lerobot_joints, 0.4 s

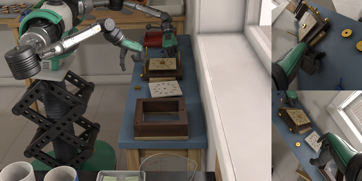R joints 102 90 -81 136 83 -63 25, 420 -243 993, 1 0 -100, 91 41 1, 47, tips 15 4 123, 15 89 124, 7 44 74, -10 40 66, -21 39 59. L joints 94 47 -99 80 123 -56 -75, 566 162 846, 12 0 -99, 2 100 0, 4, tips 18 -32 106, 19 -58 107, 7 -44 67, -10 -42 59, -21 -41 54. Torso joints 217. Base. Camera 555 -1508 1552, -9 88 -47, 100 7 -7
{"right_j1.pos": 101.6, "right_j2.pos": 89.9, "right_j3.pos": -81.4, "right_j4.pos": 135.6, "right_j5.pos": 83.1, "right_j6.pos": -63.4, "right_j7.pos": 24.7, "right_grip.pos": 49, "right_thumb_x.pos": 14.7, "right_thumb_y.pos": 4.0, "right_thumb_z.pos": 123.5, "right_index_x.pos": 14.7, "right_index_y.pos": 88.9, "right_index_z.pos": 123.9, "right_middle_x.pos": 6.6, "right_middle_y.pos": 43.6, "right_middle_z.pos": 73.7, "right_ring_x.pos": -9.6, "right_ring_y.pos": 40.2, "right_ring_z.pos": 65.6, "right_little_x.pos": -21.4, "right_little_y.pos": 39.1, "right_little_z.pos": 59.3, "left_j1.pos": 94.4, "left_j2.pos": 47.2, "left_j3.pos": -98.6, "left_j4.pos": 79.5, "left_j5.pos": 122.9, "left_j6.pos": -56.0, "left_j7.pos": -74.7, "left_grip.pos": 4, "left_thumb_x.pos": 17.8, "left_thumb_y.pos": -32.1, "left_thumb_z.pos": 105.9, "left_index_x.pos": 18.7, "left_index_y.pos": -57.8, "left_index_z.pos": 106.5, "left_middle_x.pos": 6.8, "left_middle_y.pos": -43.7, "left_middle_z.pos": 66.8, "left_ring_x.pos": -10.1, "left_ring_y.pos": -41.5, "left_ring_z.pos": 59.4, "left_little_x.pos": -21.4, "left_little_y.pos": -40.9, "left_little_z.pos": 53.7, "t1.pos": 217.3, "forward.pos": 0.0, "left.pos": 0.0, "turn_left.pos": 0.0}

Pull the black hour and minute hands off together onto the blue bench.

{"right_j1.pos": 101.8, "right_j2.pos": 89.9, "right_j3.pos": -81.1, "right_j4.pos": 135.6, "right_j5.pos": 83.4, "right_j6.pos": -63.7, "right_j7.pos": 24.7, "right_grip.pos": 49, "right_thumb_x.pos": 14.8, "right_thumb_y.pos": 3.9, "right_thumb_z.pos": 123.4, "right_index_x.pos": 14.7, "right_index_y.pos": 89.0, "right_index_z.pos": 123.9, "right_middle_x.pos": 6.6, "right_middle_y.pos": 44.4, "right_middle_z.pos": 73.0, "right_ring_x.pos": -9.7, "right_ring_y.pos": 40.6, "right_ring_z.pos": 65.2, "right_little_x.pos": -21.2, "right_little_y.pos": 39.1, "right_little_z.pos": 59.0, "left_j1.pos": 96.0, "left_j2.pos": 48.9, "left_j3.pos": -100.5, "left_j4.pos": 82.8, "left_j5.pos": 122.5, "left_j6.pos": -52.5, "left_j7.pos": -75.0, "left_grip.pos": 13, "left_thumb_x.pos": 17.8, "left_thumb_y.pos": -28.0, "left_thumb_z.pos": 105.9, "left_index_x.pos": 17.3, "left_index_y.pos": -67.8, "left_index_z.pos": 108.3, "left_middle_x.pos": 6.8, "left_middle_y.pos": -43.7, "left_middle_z.pos": 73.4, "left_ring_x.pos": -10.0, "left_ring_y.pos": -42.5, "left_ring_z.pos": 62.8, "left_little_x.pos": -21.4, "left_little_y.pos": -39.9, "left_little_z.pos": 57.7, "t1.pos": 215.5, "forward.pos": 0.0, "left.pos": 0.2, "turn_left.pos": 0.0}
